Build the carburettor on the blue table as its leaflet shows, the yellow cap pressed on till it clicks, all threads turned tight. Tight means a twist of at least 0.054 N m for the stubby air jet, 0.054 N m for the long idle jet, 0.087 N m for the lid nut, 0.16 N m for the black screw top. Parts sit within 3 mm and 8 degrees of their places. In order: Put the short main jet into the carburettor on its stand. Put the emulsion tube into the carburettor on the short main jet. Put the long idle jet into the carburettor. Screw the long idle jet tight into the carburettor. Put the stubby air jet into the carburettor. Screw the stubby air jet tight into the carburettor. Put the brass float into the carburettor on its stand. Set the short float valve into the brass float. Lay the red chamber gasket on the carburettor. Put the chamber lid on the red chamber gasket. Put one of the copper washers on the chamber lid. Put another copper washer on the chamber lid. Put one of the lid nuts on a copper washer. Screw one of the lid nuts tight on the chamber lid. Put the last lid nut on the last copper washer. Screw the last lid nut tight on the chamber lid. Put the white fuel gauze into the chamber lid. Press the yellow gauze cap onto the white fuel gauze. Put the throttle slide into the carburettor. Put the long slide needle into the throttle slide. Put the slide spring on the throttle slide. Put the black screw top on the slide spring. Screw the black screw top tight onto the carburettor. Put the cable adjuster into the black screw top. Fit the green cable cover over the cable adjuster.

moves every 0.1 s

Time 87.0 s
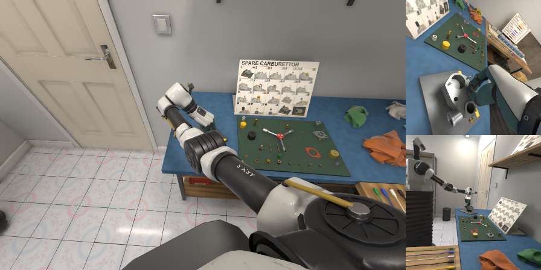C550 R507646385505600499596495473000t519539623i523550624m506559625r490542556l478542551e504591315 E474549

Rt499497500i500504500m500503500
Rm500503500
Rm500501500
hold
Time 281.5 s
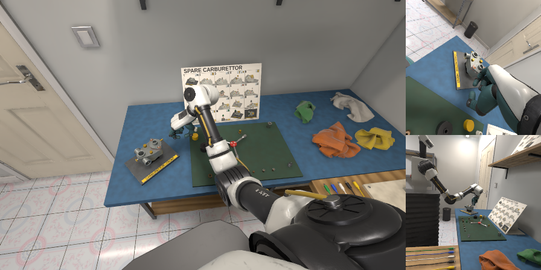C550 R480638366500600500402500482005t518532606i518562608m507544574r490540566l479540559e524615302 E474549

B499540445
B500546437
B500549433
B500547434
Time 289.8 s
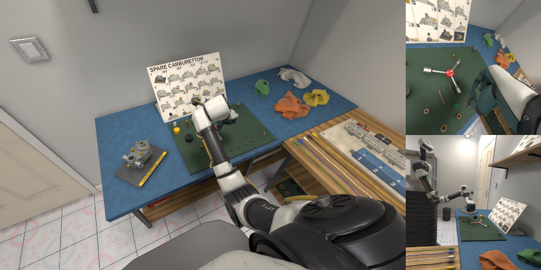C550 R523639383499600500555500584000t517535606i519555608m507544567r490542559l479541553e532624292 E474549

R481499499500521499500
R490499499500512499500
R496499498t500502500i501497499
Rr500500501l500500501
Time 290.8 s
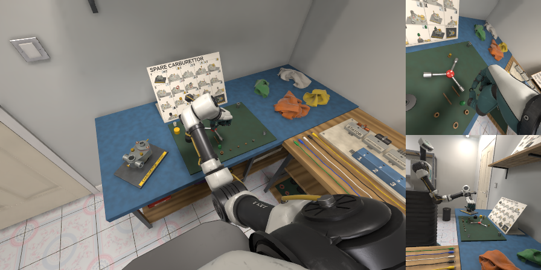C550 R519639383500600500567500575000t517534607i519554608m507544568r490541560l478541554e523621293 E474549

B500500503
B500500512
B500500526
B500499541
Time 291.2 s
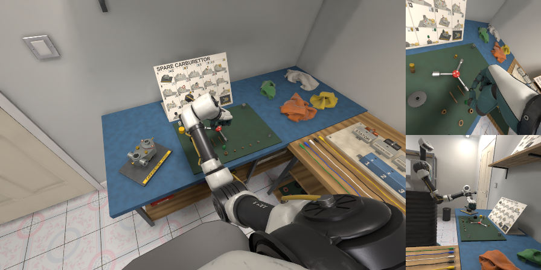C550 R519639384500600500567500575000t517534607i519554608m507544568r490541560l478541554e524621293 E474549

B499499554
B499499563
B499499570
B499499574
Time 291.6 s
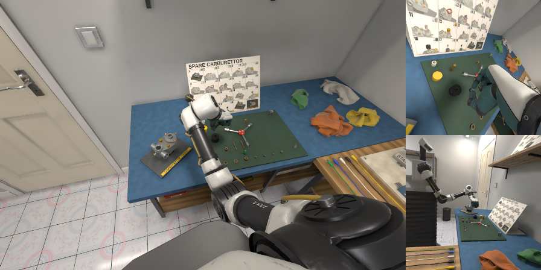C550 R519639383500600500567500575000t517534607i519554608m507544568r490541560l478541554e524621293 E474549

B499500574
B500500572
B500499565
B500499554
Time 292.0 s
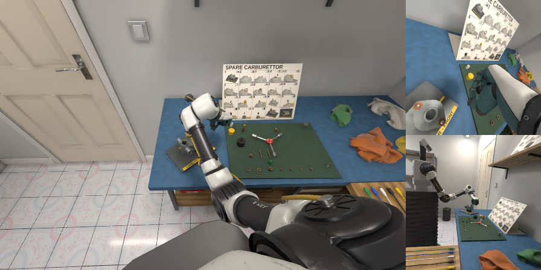C550 R520639383500600500567500575000t517534607i519554608m507544568r490541560l478541554e524621293 E474549

B499499543
B499500529
B500500514
hold
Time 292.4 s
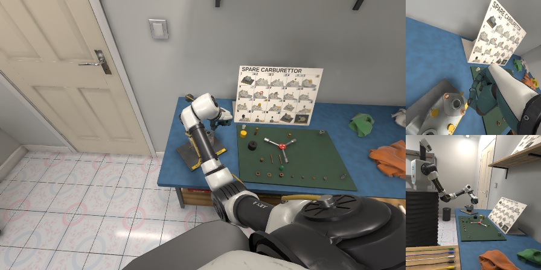C550 R520639383500600500567500575000t517534607i519554608m507544568r490541560l478541554e523621293 E474549

hold
hold
hold
hold
R494498499500507500500
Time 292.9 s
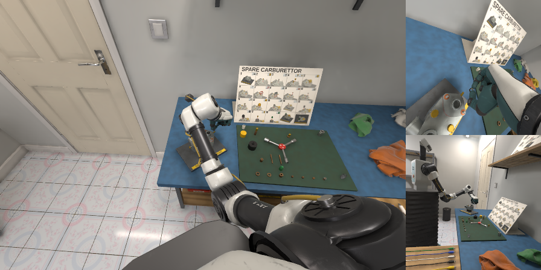C550 R519639383500600500567500575000t517534607i519554608m507544568r490541560l478541554e523621293 E474549

R487498499500515500500
R479498499500523500500
R475498500500528500500
R474499500500529500500t501503498i500499499
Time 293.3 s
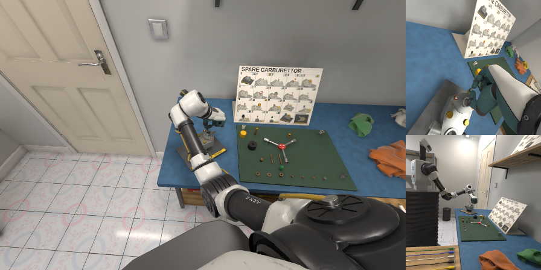C550 R513639384500600500585500552000t517534607i519554608m507544568r490541560l478541554e514616298 E474549

R477500499500526500500
R485503499500518500500
R493505499500509500500
R498508499t500503499i500497499
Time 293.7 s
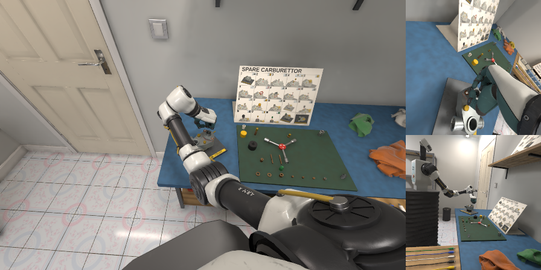C550 R506641384500600500596500528000t518535606i519555608m507544568r490541560l478541554e508609302 E474549

R499509498
hold
R500501499
hold
R500498499
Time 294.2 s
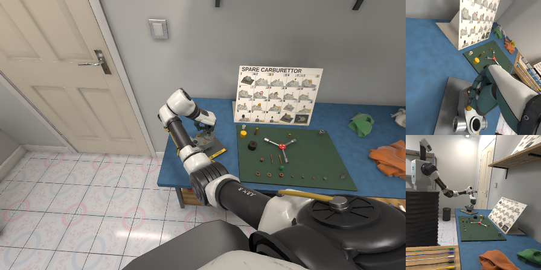C550 R506644384500600500596500528000t518535606i519555608m507544568r490541560l478541554e508609302 E474549

hold
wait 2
R500500497503500502500
R500500496506500504500
R500500496505500503500
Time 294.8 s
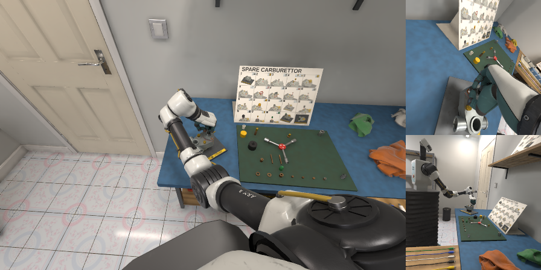C550 R506644383497600503596502528000t518535606i519555608m507544568r490541560l478541554e508611300 E474549

hold
hold
hold
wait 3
R499498499
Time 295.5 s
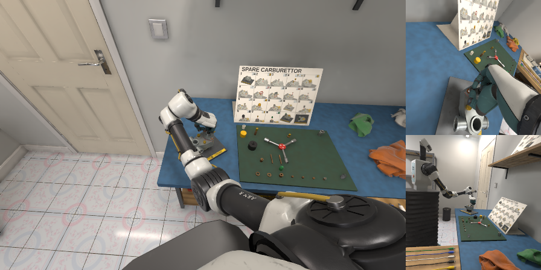C550 R506644383497600505596502528000t518535606i519555608m507544568r490541560l478541554e509612299 E474549

hold
R499500499
R500501499
R500502499
R500501499
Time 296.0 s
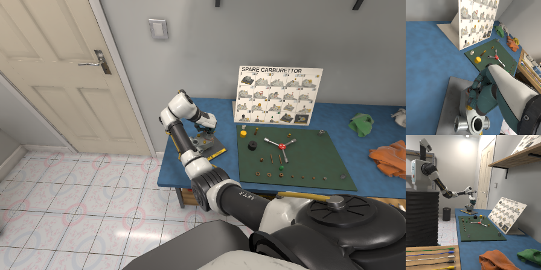C550 R506645383496600505596502528000t517535607i519555608m507544568r490541560l478541554e509612299 E474549

hold
hold
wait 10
R499499498500512500500t500504498i501495497
R499499498500523500500t500506497i501493495m500500498r500501498l500500498
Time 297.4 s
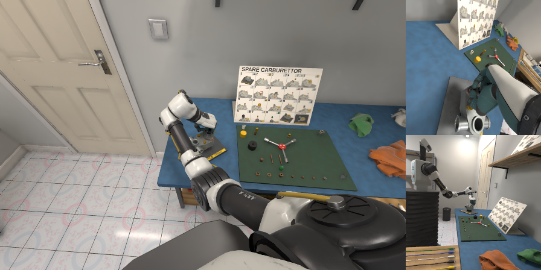C550 R506646383497600505597502523000t517535607i519555608m507544568r490541560l478541554e508611300 E474549

R499499498500529500500t500507497m500500497l500501498
R499498498500527500500t500504498i501495497m500500498r500500498
R499498499497518499500t500502499i500498499m500500501r500499501l500500501
R499498499494508499500t500499500i500501500
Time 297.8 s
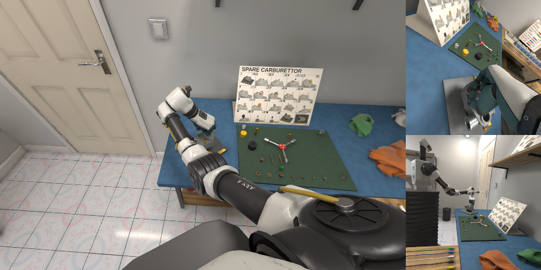C550 R506646383499600505599501488000t517535606i519555608m507544565r490542558l478541553e506603308 E474549

R500498499495502499500t500497500i499504500m500500502
R500498499t500496501r500500501
Rt501497500
Rt501500500i500503500m500500502r500500502l500500501
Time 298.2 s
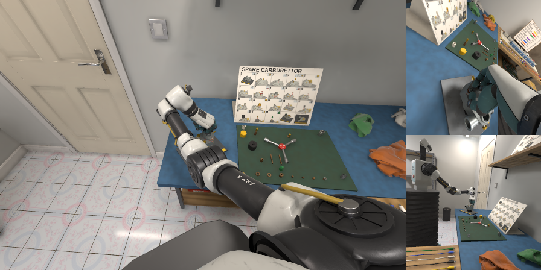C550 R506646383500600500599500486005t517531607i518558608m507544567r490541560l478541554e505600310 E474549

Rt501502499m500499503r500499503l500500502
Rt500502500i500502500m499500505r500498503
Rm499500504r500499503
R499498499500488500500m500500503l500500502
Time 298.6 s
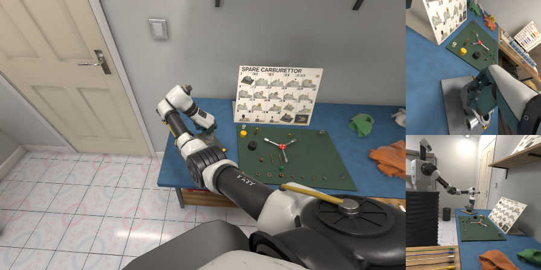C550 R506646383500600500599500487004t518533607i518561608m506543572r490540564l478541556e505600310 E474549

R500499500500466500500m500500502r500500502
R500500499500449500500r500500502
R501499499501441500500l501498502
R501499500501438500500t500505500i500495500l501498502
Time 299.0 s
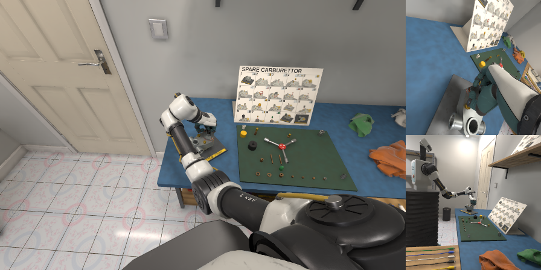C550 R506646383499600500584501554004t518533607i518561608m506543574r490540566l478540558e509614297 E474549

R501499501501437499500
R500499502501446499500i500495500
R499498501501469500500t500497500i500499500
R499499500500499500500t500500498i500498498
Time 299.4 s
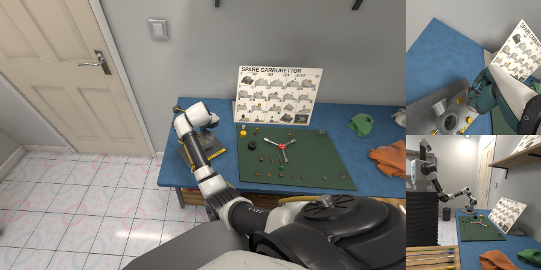C550 R506646385500600500539500592000t518535607i518557608m506543574r490540566l479539559e518622289 E474549

R499500498500530500500t501502498i501497498m500500498r500501498l500501498
R498499497500551501500i501496498m500500497r500500497l501500497
R498499497500560500500m500500497l501500497
R497499498500561500500t500504498i500495498m500500497r500500497l500500498
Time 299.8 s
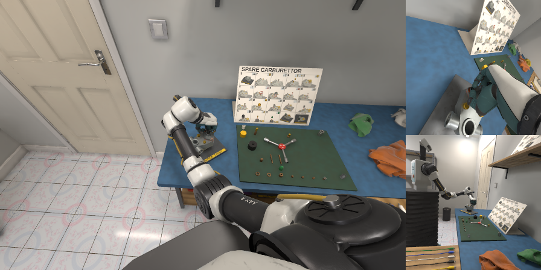C550 R506646384499600500588500547000t518536606i519556607m506543571r490540563l479539556e511616295 E474549

R497499498500559500500m500500497r500500497l500501498
R498499498499554500500i501496498r500500498l500500499
R499499498499536499500t501501499i501498499m500500501r500500501l501500500
R499499498499512499500t500499500i500501500m500500502r500500502
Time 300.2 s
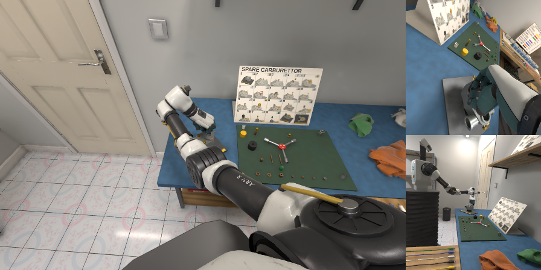C550 R505646383501600501599499488000t517536605i519556608m506543569r490540562l479540555e505601310 E474549

R500499499500482500500t501497500i500503500l500500501
R501499499500460501500
R502499499500447500500t500499500
R501498500501442500500t500500501i499500500m500500504r500500503l500499503
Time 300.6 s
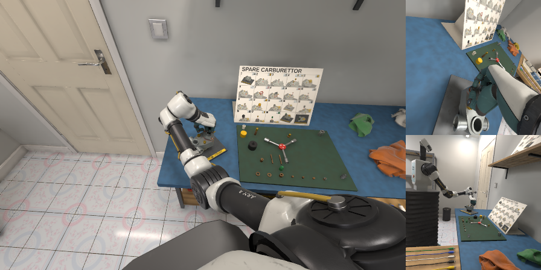C550 R506646384499600500590501543003t518533606i519559608m506543570r490540563l479540556e508611300 E474549

R501498500501440499500t500504501i500495500
R501498500501439499500l500500503
R500498500501453499500t500504500i501495500
R499499500501477500500t500499499i500499499
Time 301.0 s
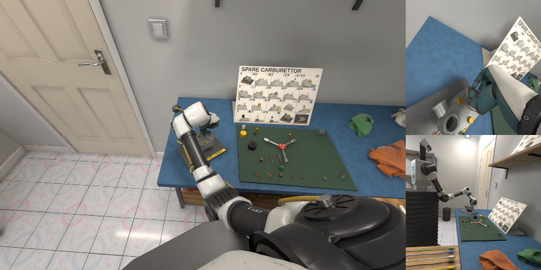C550 R506646384500600501539499592000t518536607i519556609m506543574r490540566l478539560e517622289 E474549

R499500499500509501500t500502498i501497498m500500499r500501499l501500499
R499500498499538501500m500500497r500501498l501500497
R497500497499555500500t500504498i500497498r500500497
R497500497500561500500i500496498m500500497r500500497l500500497
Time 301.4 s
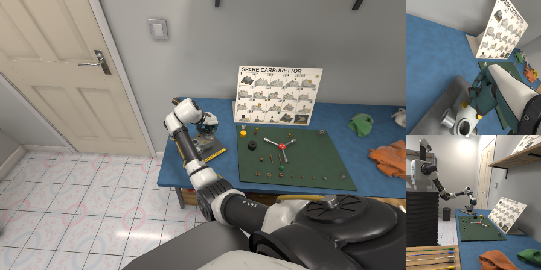C550 R506646384499600500580500559000t517536606i519557607m506543571r491540563l479539557e512618293 E474549

R497499497500560500500t501504498i501495498m500500497r500500497
R498499498499559500500t501505498i501494497m500500497r500500497l500500498
R498499498499550499500t501503499i501496499m500500499r500500499
R499498498499529499500t500501500i500499500m500500501r500500501l500500501
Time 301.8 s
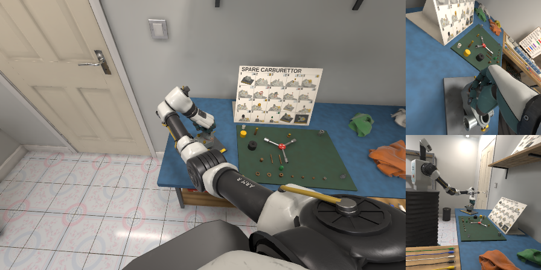C550 R505646383500600501600500490000t517536606i519557608m507543569r491540561l479539555e505602308 E474549

R500499498500503500500t500498500i500502500m500500502
R500499499500475500500t500497500i499503500
R501499499500455500500r500500501
R501498499500445500500t500499500
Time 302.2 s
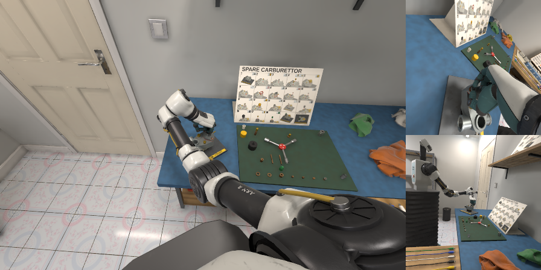C550 R505646383499600500596501529003t517534606i518559608m507544571r491540562l479539556e507608303 E474549

R502498499501441500500t500504501i500495500m500500504r499500504l500500503
R501498500501439499500
R501499501501440499500i500497500
R500499501501459500500t500498500r500500501
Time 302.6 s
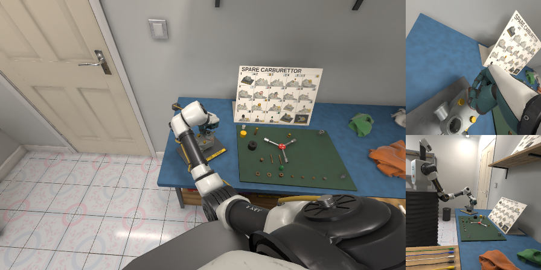C550 R506646384500600500544500590000t517536607i518557609m507543574r490540566l478539559e516621290 E474549

R499499499500486500500t501501498i501497498m500500499r500500499
R499500499500519500500t501502498i501496498m500500497r500500497l501500498
R498500498500545500500i501496498
R497499497500558500500t500504499i500496498m500500497r500500497l501500497
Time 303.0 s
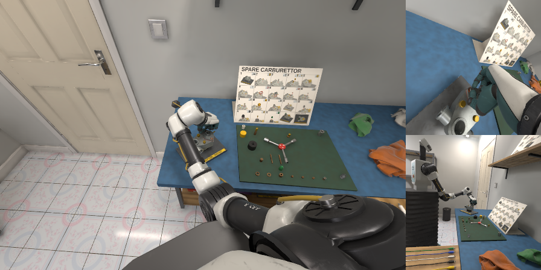C550 R506646384500600500571500570000t517536606i519556608m507543572r490540563l479539557e514620291 E474549

R497499497500561500500t501505498i501495498m500500497r500500497
R497499497500559500500i501494497m500500497l500500498
R498499498499558500500t501505498r500500498l500500498
R498499498499544500500t500502499i500497499r500500499l500500499
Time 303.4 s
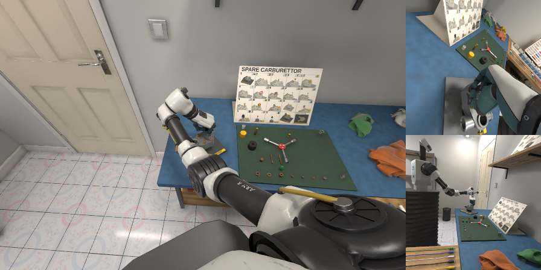C550 R505646384500600501600500498000t517536606i519556608m507543568r490540561l479539555e506605306 E474549

R499499498499523500500t500499500i499500500m500500502r500500501l500500501
R500499498500494500500t500497500i500502500m500500502
R500499499500467500500i500503500
R501499499500450500500t500499500
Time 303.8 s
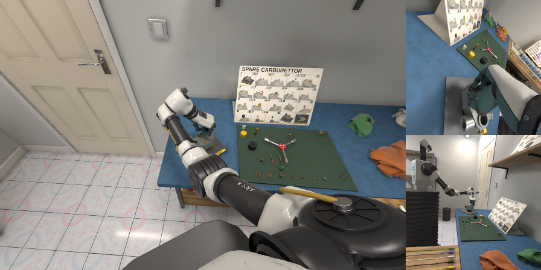C550 R505646383499600500599501517002t517534606i518559608m507543570r490540562l478539556e506605305 E474549

R502498499500444500500
R502498500501441499500t501504501m499500504r500500504l501500504
R501498501501439499500
R500498501501445499500t501504501
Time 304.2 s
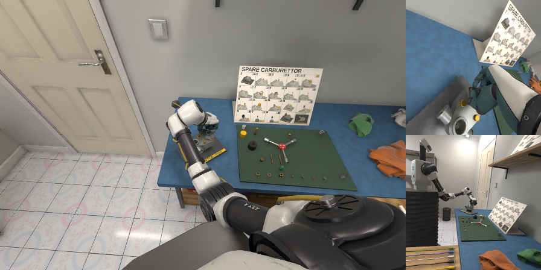C550 R506646384500600500555500584000t518536607i519560608m506543574r490540566l479539559e514619291 E474549

R500498500501467500500t500499500i500499500
R500499499501495500500t500501498i500496498m500500499r500501499l500500499
R499500499500528500500t500502498m500500497r500500497l500500497
R498500498499550501500i500496498
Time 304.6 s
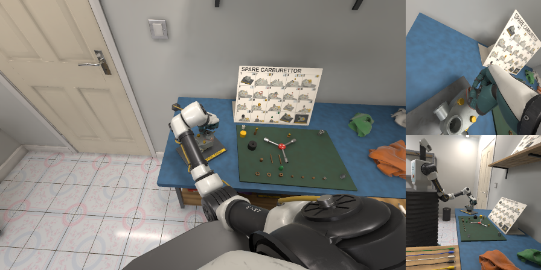C550 R506646384500600500560500580000t518536606i519557607m506543572r490540564l479539558e516621289 E474549

R497499498500560500500m500500497r500500497l500500497
R498499498500561500500t501503499m500500497
R498499498500560500500i501497499r500501498l500501498
R498499498499556500500
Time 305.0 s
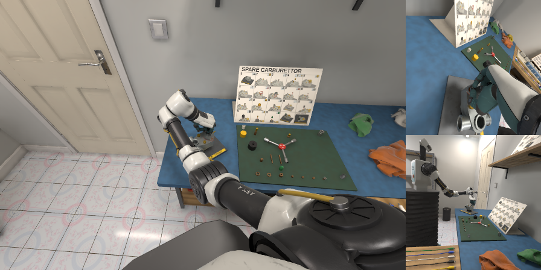C550 R505646384499600501599501510000t517537606i519557607m506543569r490541561l478540555e507609303 E474549

R499499498499538499500t500501500i500499500m500500501r500500499l501500500
R500498498499517499500t500499500i500501500r500499501l500499501
Rt500498500i499502500
Rr500500501
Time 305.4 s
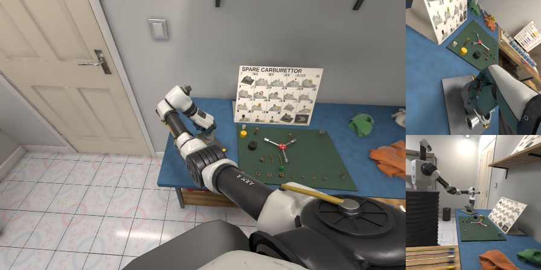C550 R505646383500600500599500486000t517536605i518559607m506543570r490540562l478539556e505600310 E474549

hold
Ri500501500m500500501r500500501l500500501
Rt500499500m500500502r500500502l501500502
Rm500500502
Rt500499501m500500502r500500502l501500502
Rm500500502r500500502
Rt500499501i499501501m500500502
R500499499500490500500i500501500l500500501
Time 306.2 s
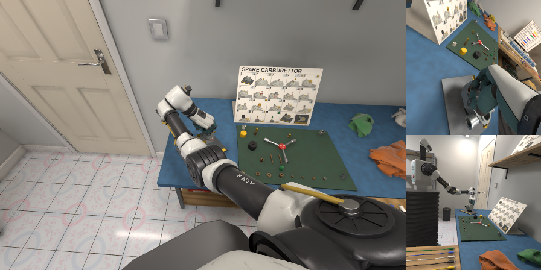C550 R505646383500600500599500486003t517534606i518560607m506543573r490540565l479539559e505600310 E474549

R500499500500470501500
R500499500500453501500
R501498499501444500500
R502498500501441499500t500505500i500496501
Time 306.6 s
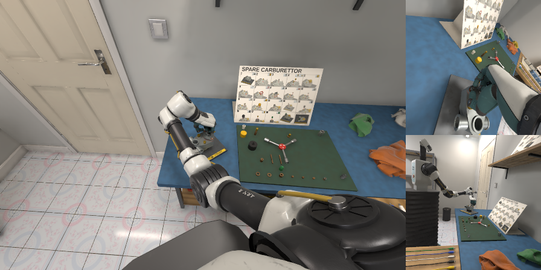C550 R505646384499600500591501541004t517533607i518561607m506543574r490540566l479539560e509612299 E474549

R501499500501439499500
R501498501501442500500i500495500
R500498500501462500500t501497500i501494500
R500498500501489500500t500498499i500498499
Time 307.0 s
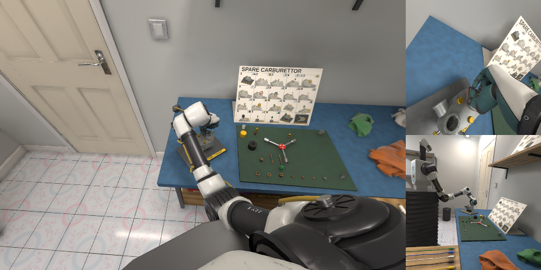C550 R506646384500600500540500592000t517536607i518557609m506543574r490540566l479539560e518622289 E474549

R499500499500522500500t501502497i501497497m500500499r500501498l500500498
R498500497500547500500t500503498m500500497r500500497
R497499497500558500500t501504499i501496499l501500497
R497499498500560500500m500500497r500500497
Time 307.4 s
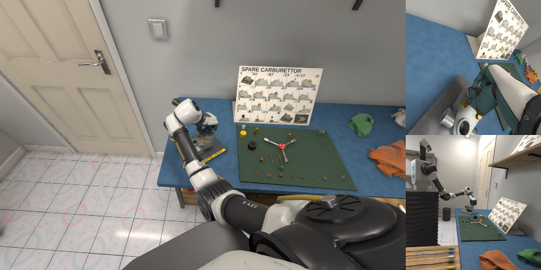C550 R506646384500600500579500561000t517536605i519557607m506543571r490540563l479539557e511616294 E474549

R498499498500559500500t501504499i501494498m500500497l501501498
R498499498500558500500r500500498l500500498
R498499498499542500500t500502499i500498499m500500499r499500500l500500499
R499499499499521500500t500499500i500501500m500500502r500500501l500499501
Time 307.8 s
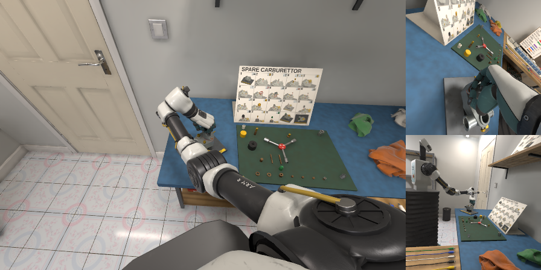C550 R505646383500600501600500492000t517536606i519556608m506543568r490540561l479539555e505601309 E474549

R500499499500491500500t500497500i500503500
R500499499500465500500
R501499498500449500500t500499500i499504500m500500501r500500501l500500501
R502498499501443499500
